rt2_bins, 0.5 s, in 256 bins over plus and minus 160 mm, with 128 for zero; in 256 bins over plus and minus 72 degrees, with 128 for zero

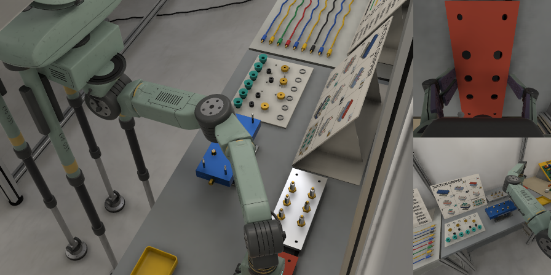R 839 -249 864, 0 0 -100, 99 11 0, 100. Base. Camera 1073 -720 2029, -39 53 -75, 85 52 -8

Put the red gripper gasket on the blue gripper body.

0 106 154 163 128 128 128 63 128 128 128
